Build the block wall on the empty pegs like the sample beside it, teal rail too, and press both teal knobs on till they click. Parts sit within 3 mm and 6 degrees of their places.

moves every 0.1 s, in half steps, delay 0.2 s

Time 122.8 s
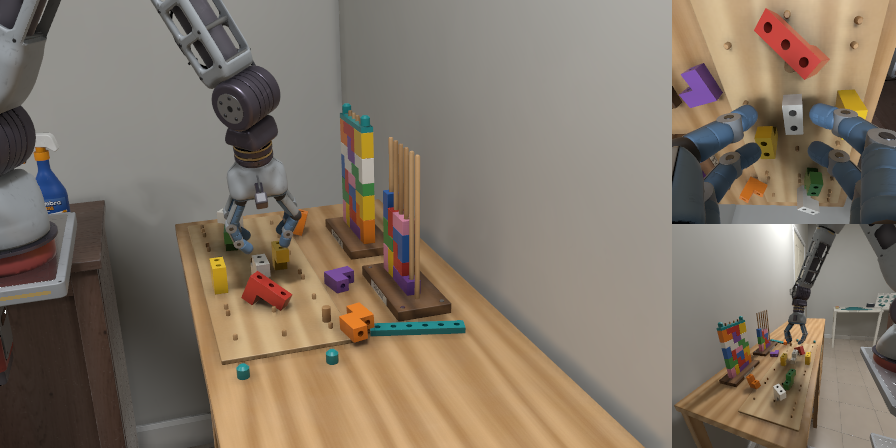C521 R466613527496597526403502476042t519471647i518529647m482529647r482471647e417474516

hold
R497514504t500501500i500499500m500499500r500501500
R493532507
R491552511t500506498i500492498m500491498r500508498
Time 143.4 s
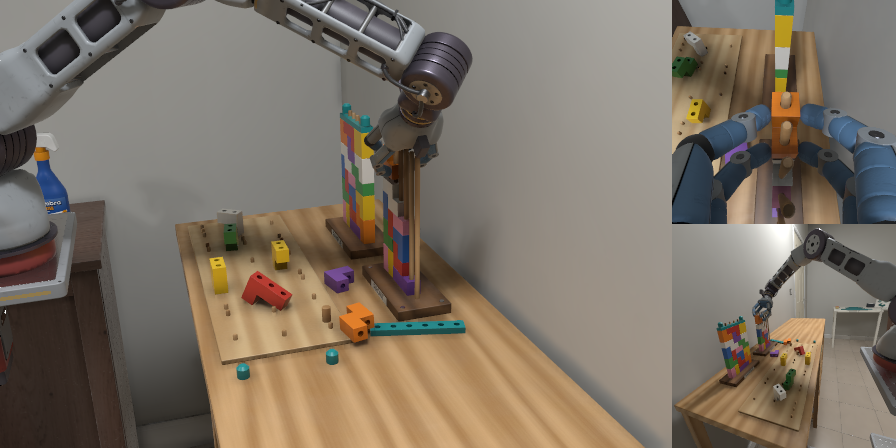C521 R522582534483567573596494528025t519481646i518522646m482520646r482480646e447504505

Ri500505500r500494501
Rr500498501
hold
hold
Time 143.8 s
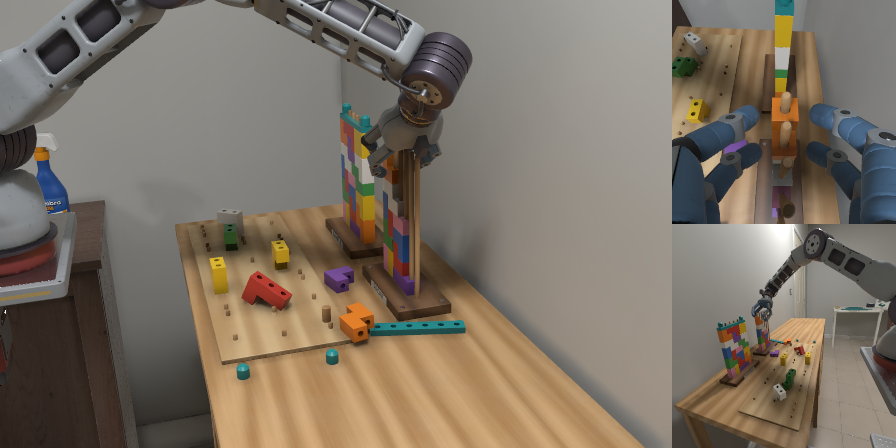C521 R522582534483567573596494528042t519471647i518529646m482529646r482471647e447504505

R500498500
R500486500
R500466500
R497440494
R494414485
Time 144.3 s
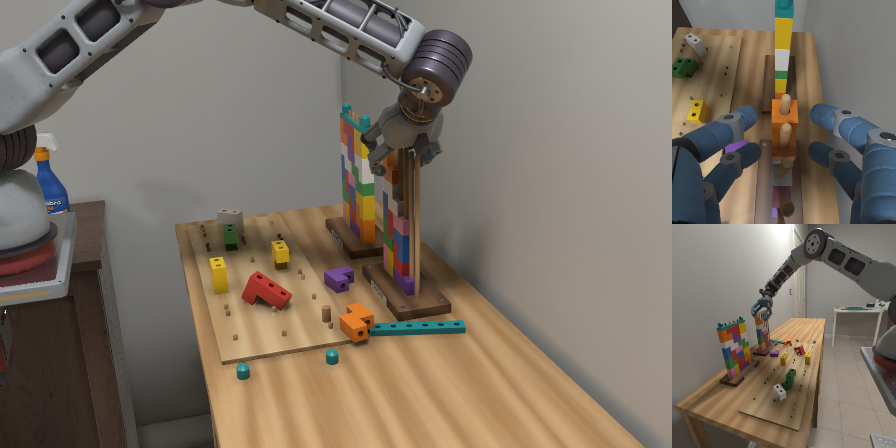C521 R522579534483567573596494528042t519471647i518529646m482529646r482471647e446503505

R489412459496498499500
R481434432485498496500
R474472409477498493500
R469506401472496489500
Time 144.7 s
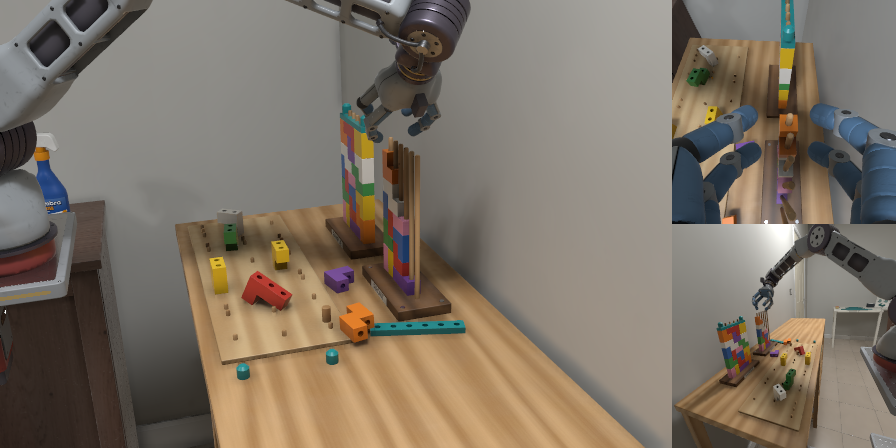C521 R520564526483570570595494529042t519471646i518529646m482529646r482471647e441497503

R471540405468496490500
R475560415464494489500
R478574424462494489500
R479582430462494489500
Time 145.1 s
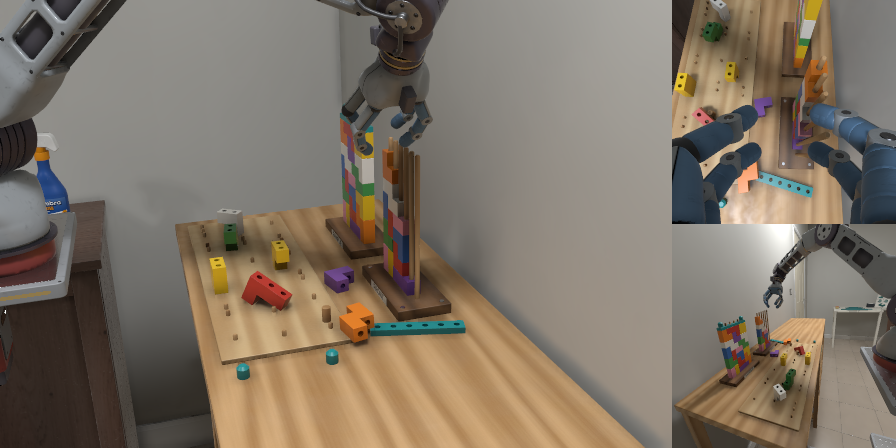C521 R515570507487584554594493533042t519471646i518529646m482529646r482471647e435492499

R480588438462494489500
R483592444462494489500
R483594446462494489500
R483598448462496491500
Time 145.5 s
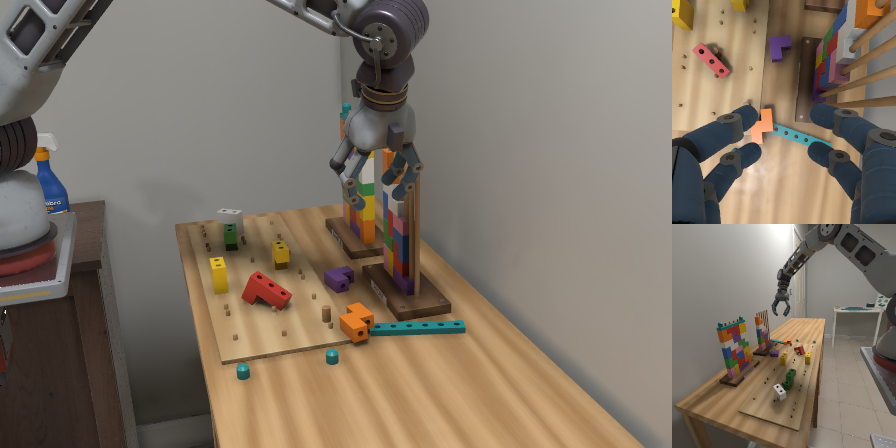C521 R510590492493596528592495540042t519471646i518529646m482529646r482471647e433489499

R483598448465496493500
R486600451469496492500
R489590459475496493500
R493574477483498496500
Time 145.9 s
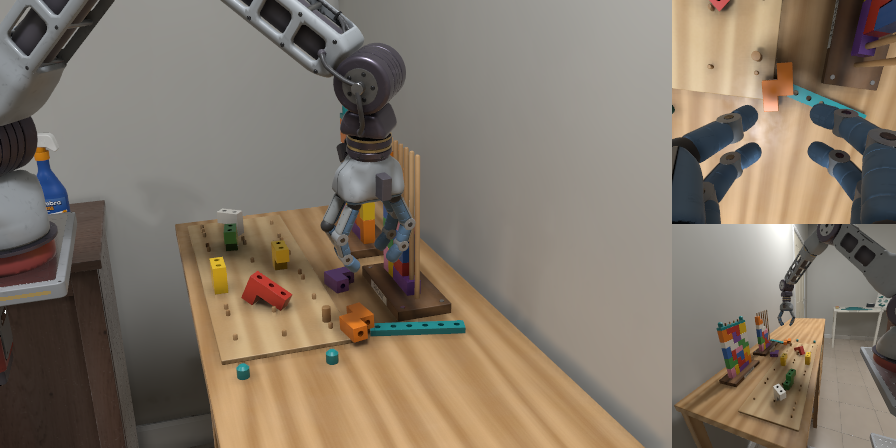C521 R508607482498600508590498543042t519471646i518529646m482529646r482471647e434491499

R497546490
R498522498
hold
hold
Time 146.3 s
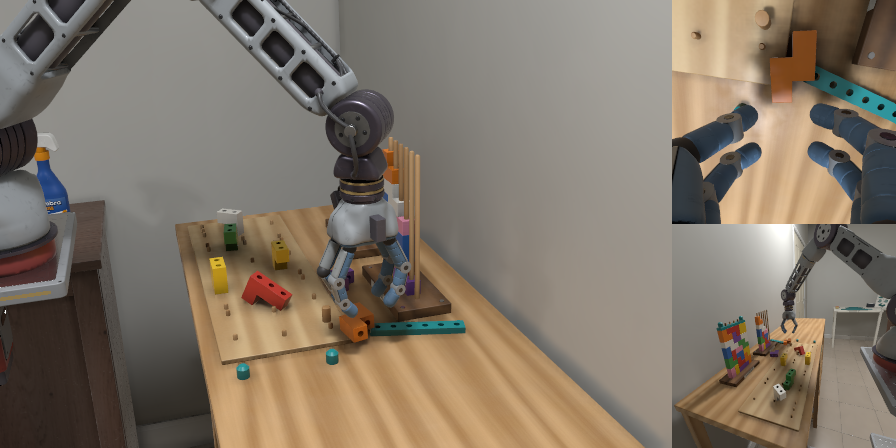C521 R507618479500600501590500544042t519471646i518529646m482529646r482471647e437494499

hold
R500512500498498500500t500503500i500497500m500497500r500503499
R498530502i500496500m500496500r500505499
R498550502t500510498i500486497m500486497r500515496
R500558500500500498500t500501500i500499500m500499500r500501500
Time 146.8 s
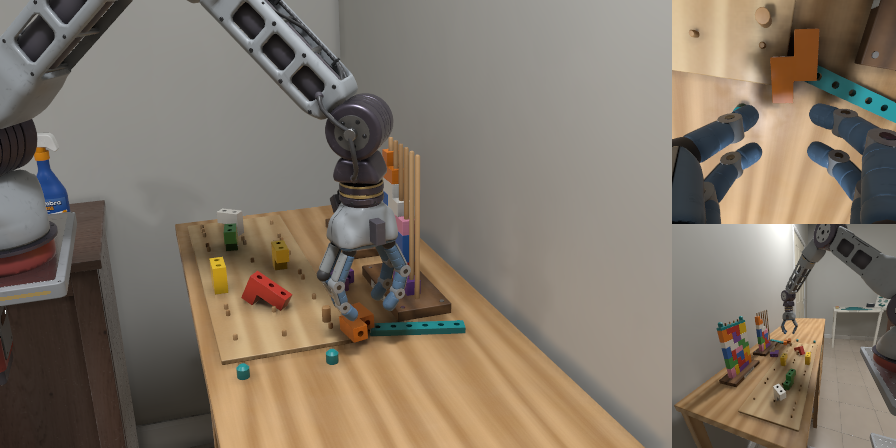C521 R506622479500600500589500545036t519474646i518526646m482526646r482475646e438495499

R500548500i500502501
R500528500t500496501
R500510500m500503501r500497501
R500504500
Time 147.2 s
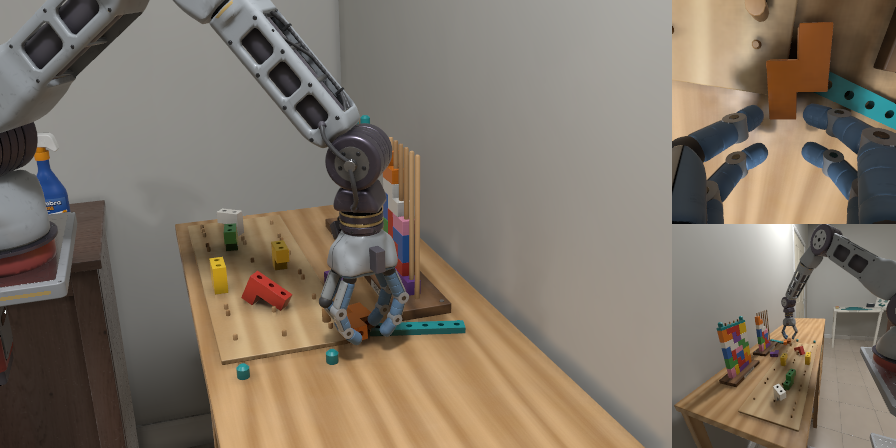C521 R506629479500600500589500545034t519475646i518525646m482525646r482476646e442500498

hold
hold
Rt500509500i500491500
Rt500511500i500490500
Ri500491500
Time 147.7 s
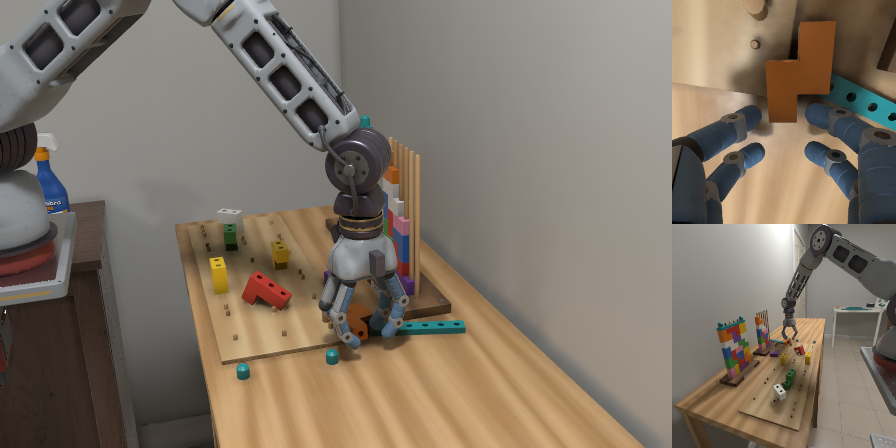C521 R506630479500600500589500545027t519479647i518522647m482526647r482474647e442500498

Rt500504500i500494500
Rt500506499i500491499
Rt500508498i500488497
Rt500510497i500486496
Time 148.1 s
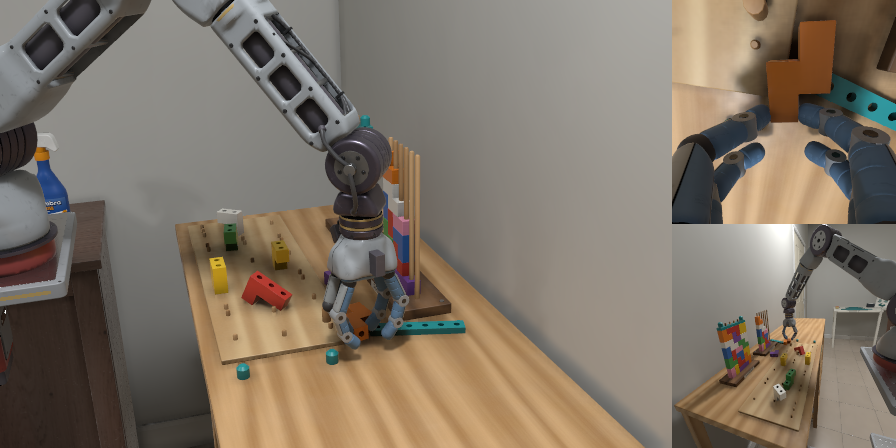C521 R506630479500600500589500545019t519483647i518518648m482526647r482474647e442500498

Rt500512496i500484494
Rt500513495
Rt499514494
hold
hold
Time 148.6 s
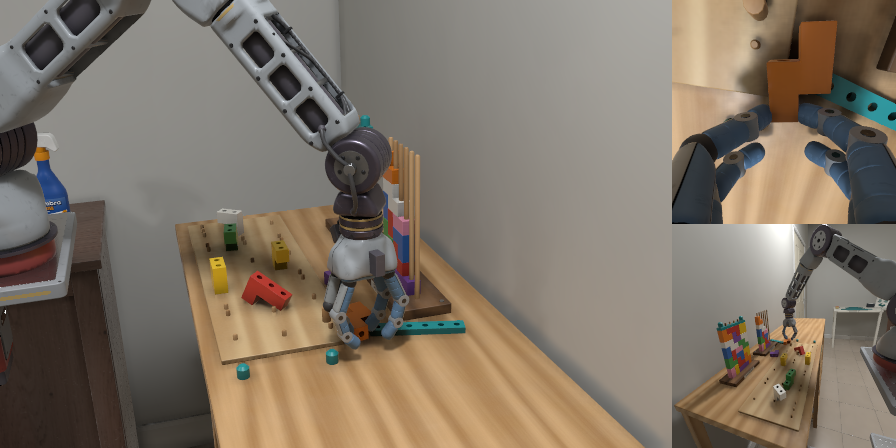C521 R506630479501600500589500545018t518484647i518518648m482526647r482474647e442500498

R494482501
R484464502500498500500
R455454508500486500500
R423462514500472502500
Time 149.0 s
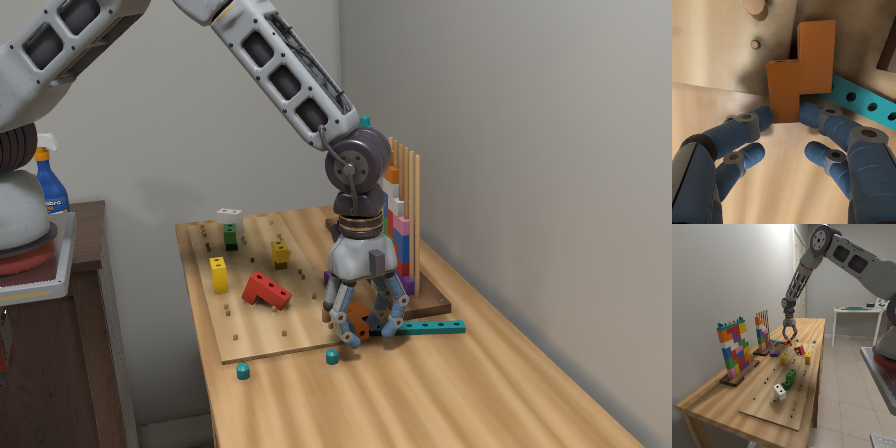C521 R506628479501600500589500545018t517485647i518519648m482526647r482474647e440497498

R402472519500454502500
R398482519500442502500
R398492519500436502500t501496502i500496499
R403500517500442500500i500504501
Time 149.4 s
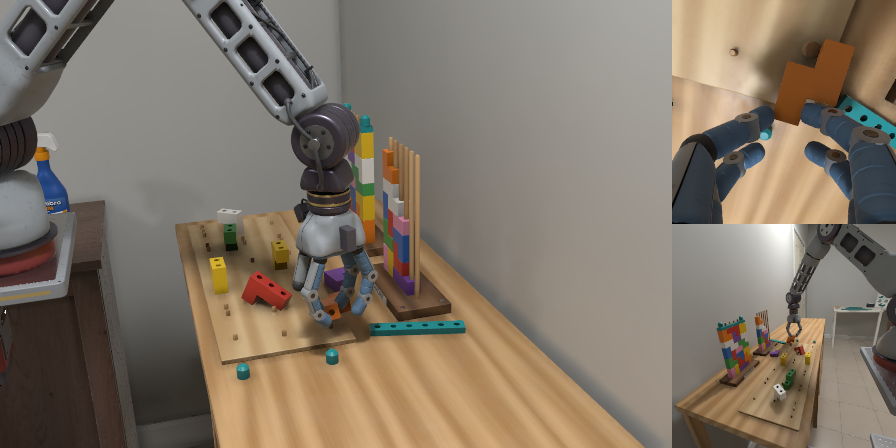C521 R491621482500600500577500564000t518494643i518509645m482526647r482474647e429486500

R429516513500458500500
R459526507500478500500
R484522504500492502500t500499500
hold
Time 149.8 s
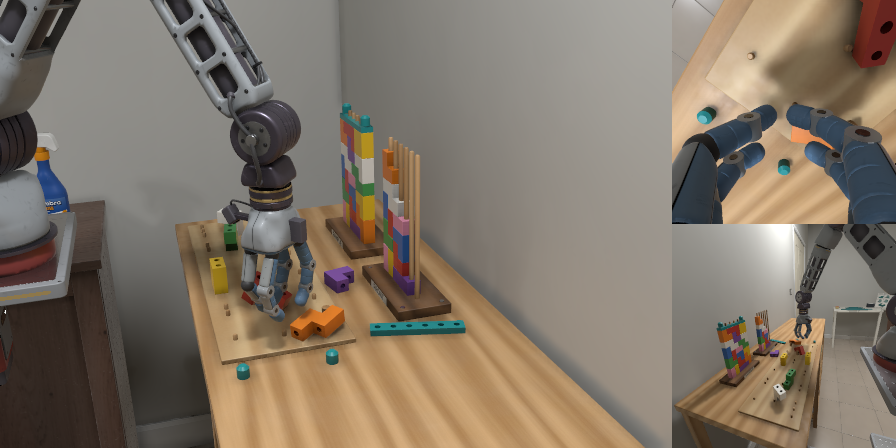C521 R473623485500600500549500587009t519486647i518511645m482526647r482474647e423481501

hold
R502500500500500500500
hold
R506492499t500493500i500510501m500495500r500504500
R512474500t500489500i500514501m500499500r500501500
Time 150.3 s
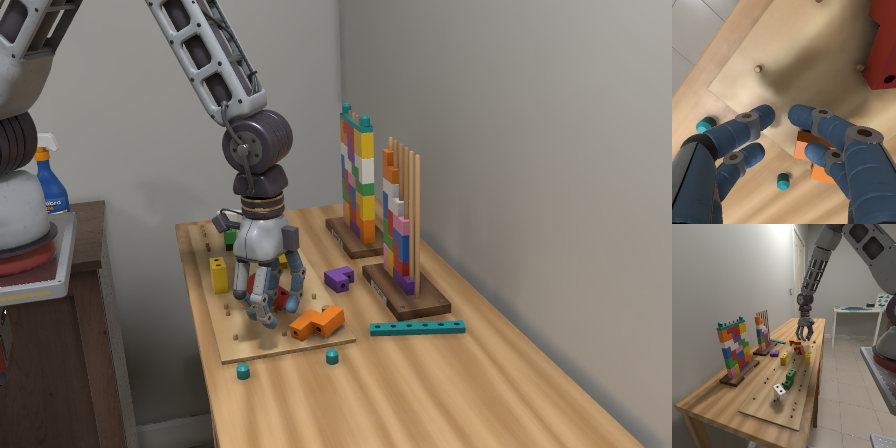C521 R473624485500600500548500587011t519485647i518512645m482526647r482474647e424482501

R523450503t500488500i500515501m500503500r500496500
R533426504t500489500i500513501m500508500r500492500
R541412503t500492500i500510500m500508500r500492500
R543408504i500506500
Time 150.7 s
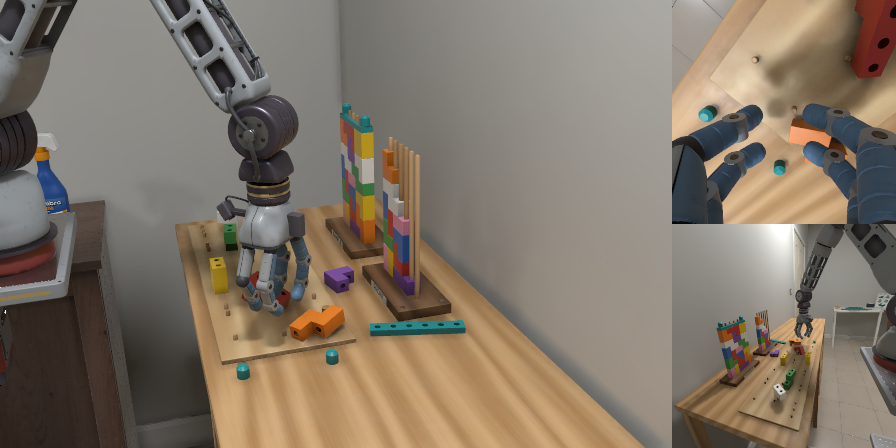C521 R477615486500600500548500587039t519472647i518527647m482528647r482472647e420478503

R541410505
R541410505
R537418503
R529438504
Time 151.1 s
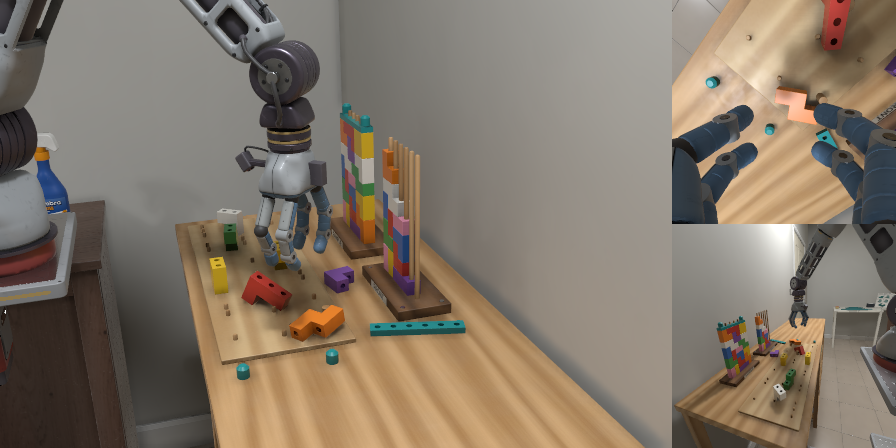C521 R485597486500600500549500587050t519467647i518533647m482533647r482467647e414474506

R518462502
hold
hold
hold
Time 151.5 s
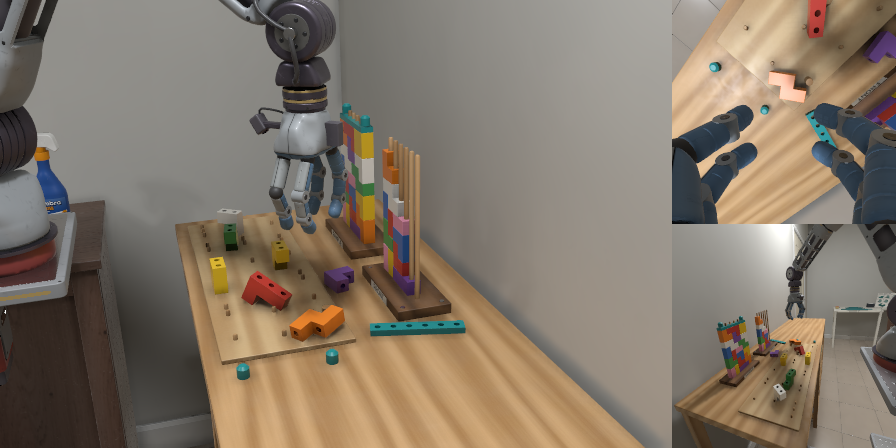C521 R489588487500600500549500587050t519467647i518533647m482533647r482467647e413473507

R500500500
R502502500502500502500t500498500i500501500m500501500r500499500
R508518497507502507500t500495500i500505500m500505500r500495500
R513538494514504516500t500492500i500508500m500508500r500492500
R521560491524508529500t500493500r500492500
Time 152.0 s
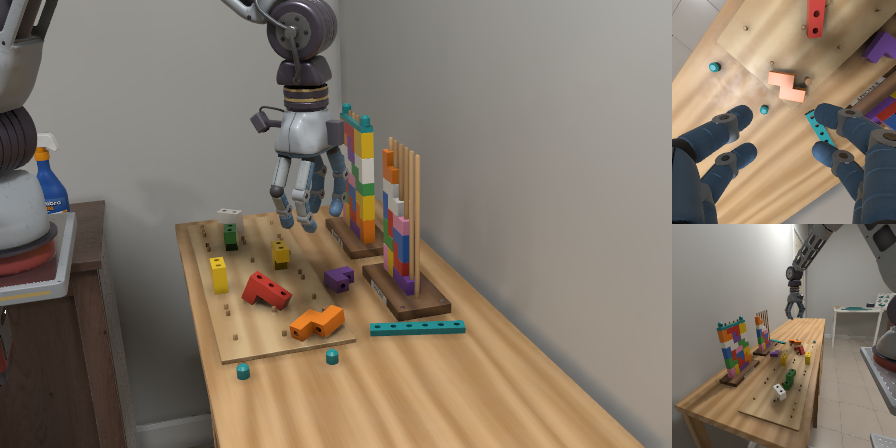C521 R490589487498600502549499587053t519465647i518534647m482534647r482466647e415474506

R527570490531512540500i500505500m500505500r500495500
R531576490534514546500
R529572490535514548500i500501500
R527574488535514548500
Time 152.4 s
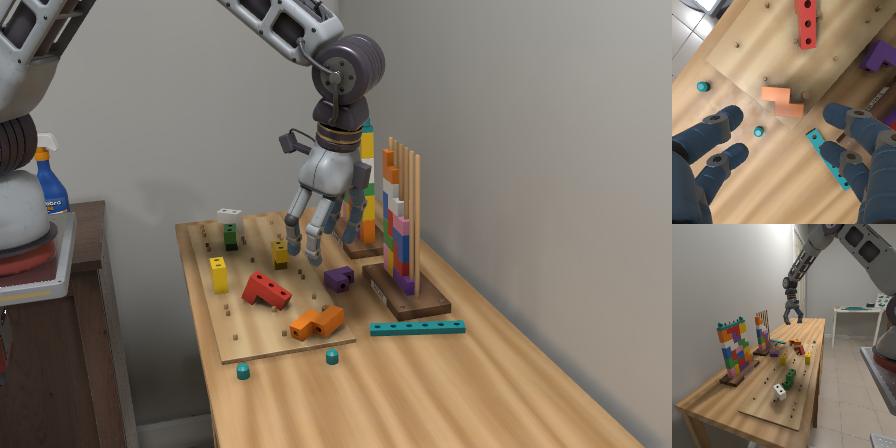C521 R494603485471593524557497582067t519459647i518541647m482541647r482459647e434491497

R527576488533512548500
R523568491525510539500
R518552496518506526500
R508526497508504513500
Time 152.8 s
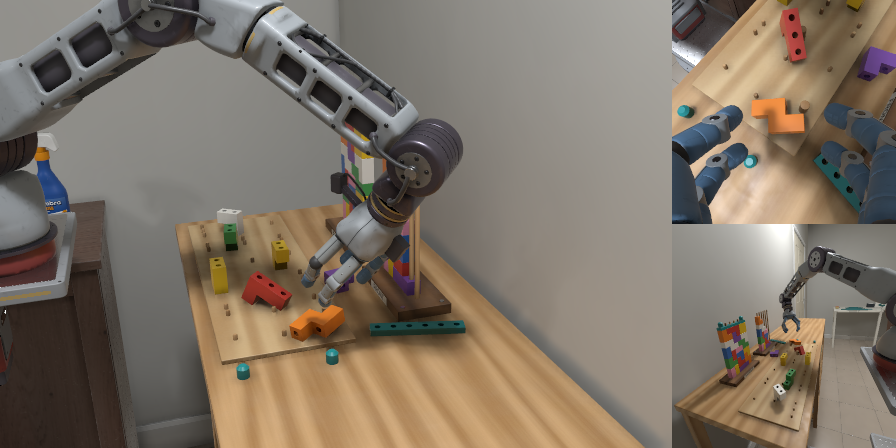C521 R498615484450575542564499577067t519459647i518541647m482541647r482459647e452523487

hold
R500500500500500500500
hold
hold
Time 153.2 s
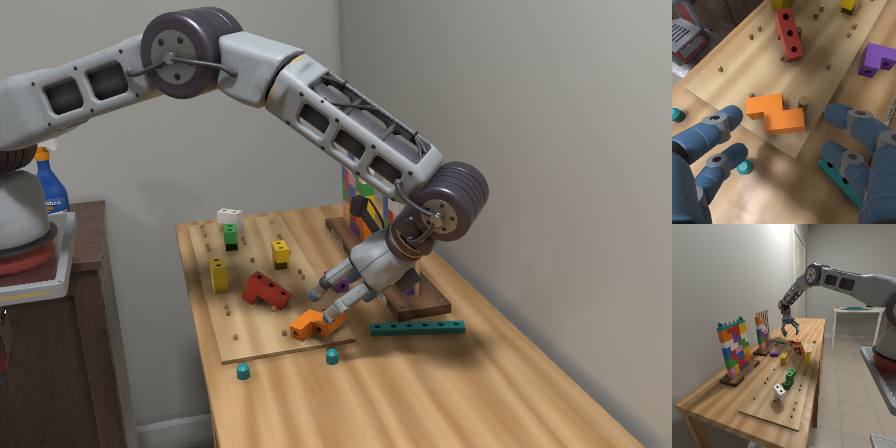C521 R499619484446571546565500576067t519459647i518541647m482541647r482459647e455530485

R498500498507498495500i500499500m500499500r500501500
R494502497515496488500t500506499i500491499m500491499r500509499
R491502495518494486500t500501500i500499500m500499500r500501500
R490502497516494486500t500504500i500495500m500495500r500505500
R488510504511496491500t500500501i500502500m500502500r500498500
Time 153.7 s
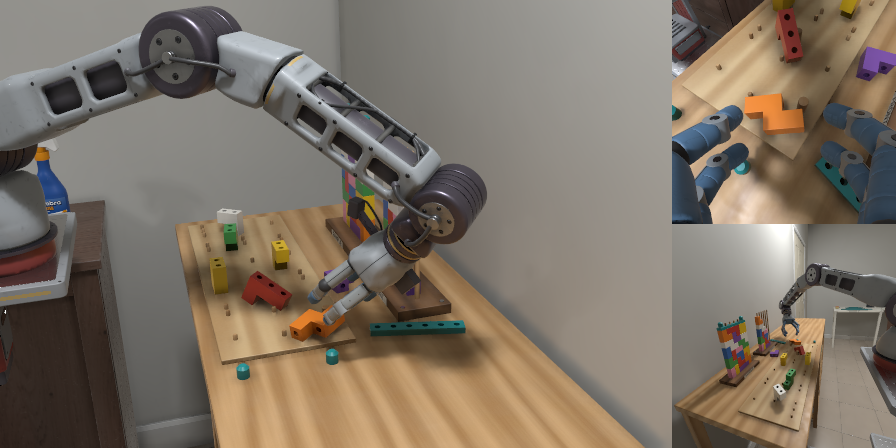C521 R498619483449570550563490577059t519462646i518537646m482537646r482463646e454529483

R485518512t499500500m500501500r500499500
R479530523t500499500i500502500
R475534527
R481530523
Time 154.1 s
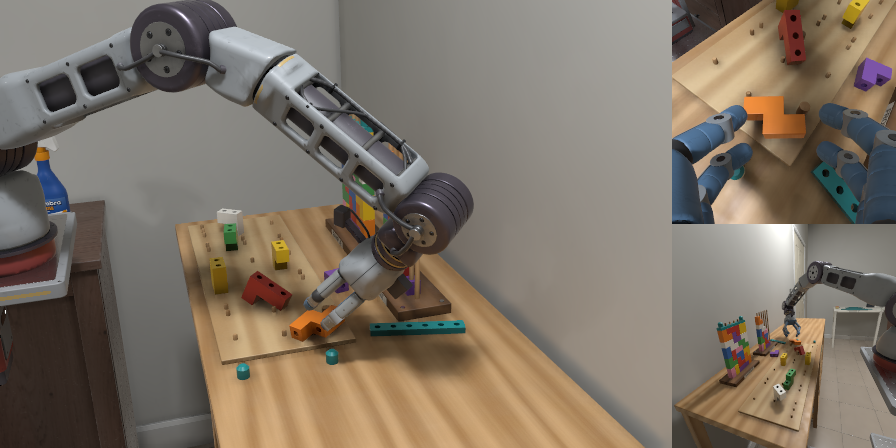C521 R495622486451570553561484578061t518462647i518538646m482538646r482462646e453527483

R490518513
R495508507
hold
hold
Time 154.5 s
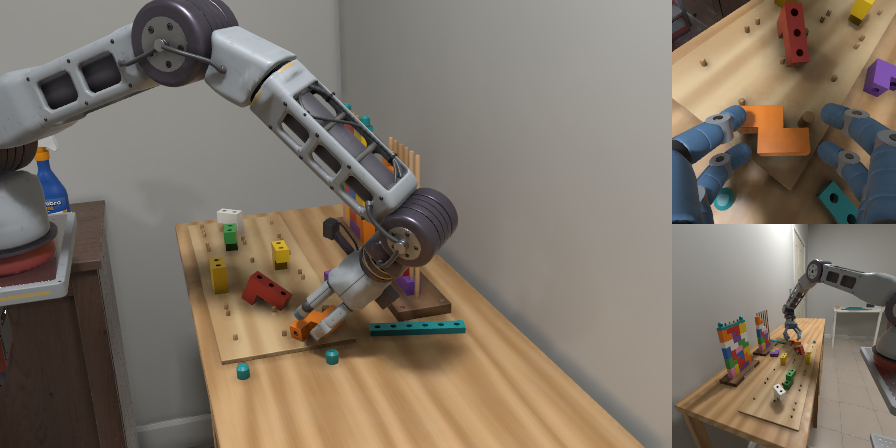C521 R492627489451569553561484578061t519462647i518538646m482538646r482462646e453526484

hold
Rm500488500r500512500
hold
Rm500489500r500511500
Rm500491500r500509500
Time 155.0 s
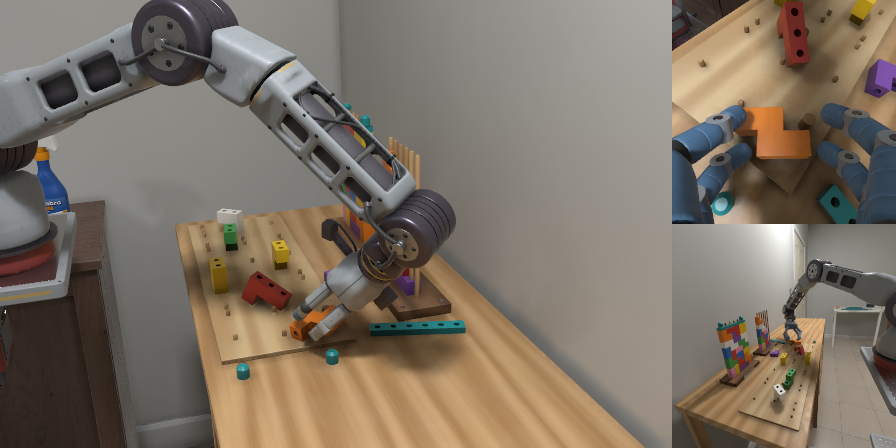C521 R492627489451570553561484578061t519462647i518538646m482531647r482469647e453526484

Rm500488499r500512499
hold
Rm500488498r500512498
hold
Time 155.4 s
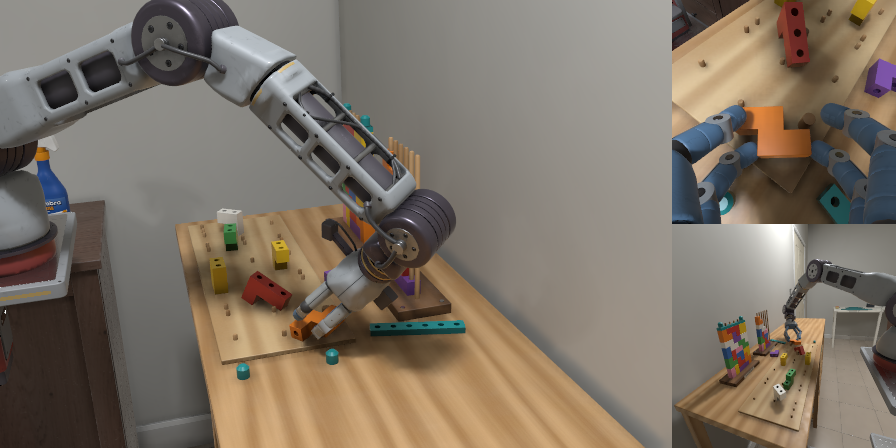C521 R492627489451570553561484578061t519462647i518538646m482530648r482470648e453526484

hold
R492480499
R482462500498504502500
R470462500491520509500
R464480499480536519500
